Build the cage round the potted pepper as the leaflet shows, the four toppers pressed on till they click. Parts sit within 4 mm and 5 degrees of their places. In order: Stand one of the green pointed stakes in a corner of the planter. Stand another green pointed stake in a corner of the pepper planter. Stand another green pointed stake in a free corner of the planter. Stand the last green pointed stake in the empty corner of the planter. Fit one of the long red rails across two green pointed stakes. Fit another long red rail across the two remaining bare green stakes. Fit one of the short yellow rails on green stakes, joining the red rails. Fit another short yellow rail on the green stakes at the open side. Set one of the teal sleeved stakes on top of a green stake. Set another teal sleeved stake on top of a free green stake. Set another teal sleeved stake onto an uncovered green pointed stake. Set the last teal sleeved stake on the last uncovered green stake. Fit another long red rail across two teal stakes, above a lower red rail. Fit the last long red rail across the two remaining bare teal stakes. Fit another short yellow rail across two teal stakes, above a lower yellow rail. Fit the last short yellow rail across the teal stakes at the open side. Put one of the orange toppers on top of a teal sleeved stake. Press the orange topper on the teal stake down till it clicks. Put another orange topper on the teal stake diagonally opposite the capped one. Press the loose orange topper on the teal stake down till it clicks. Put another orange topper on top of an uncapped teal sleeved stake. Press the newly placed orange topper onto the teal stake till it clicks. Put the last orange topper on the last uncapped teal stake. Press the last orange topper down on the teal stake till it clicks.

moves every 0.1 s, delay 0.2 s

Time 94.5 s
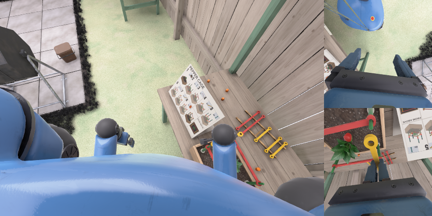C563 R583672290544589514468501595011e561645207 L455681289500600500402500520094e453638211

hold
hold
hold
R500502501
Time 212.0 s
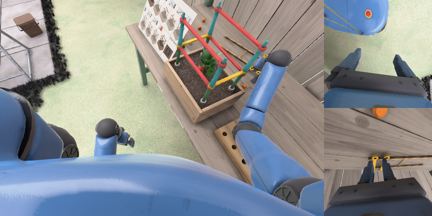C563 R639648380533582547419500558027e585630284 L455681289500600500402500520094e452638211

R531489525502512498500
R526496521502510498500
R518507514501507499500
R511516508501504499500
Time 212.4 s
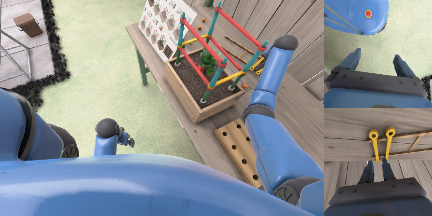C563 R653643391544580542430500572027e591617296 L455681289500600500402500520094e452638211

R506519504501502499500
R502517501
R500510500
hold
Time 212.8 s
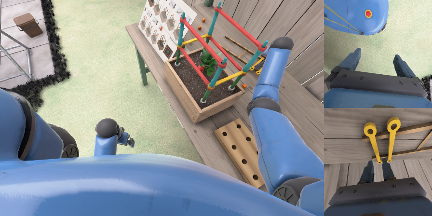C563 R657650395547579540434500576027e594611300 L455681289500600500402500520094e452638211

hold
hold
R500508500
R500516500500501501473
R500517500
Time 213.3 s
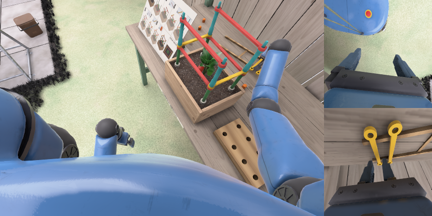C563 R657652395547579540434500575027e593611300 L455681289500600500402500520094e452638211

R500513500500500500500
R499507499
hold
R500500500
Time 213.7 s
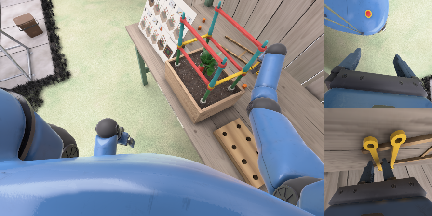C563 R657658395546579540435500576021e593611300 L455681289500600500402500520094e452638211

hold
hold
hold
R500489500
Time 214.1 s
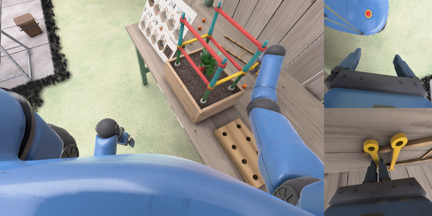C563 R657659395546579540435500576011e593611300 L455681289500600500402500520094e452638211

R500477500
R500468500500501500500
R500465500
R500471500
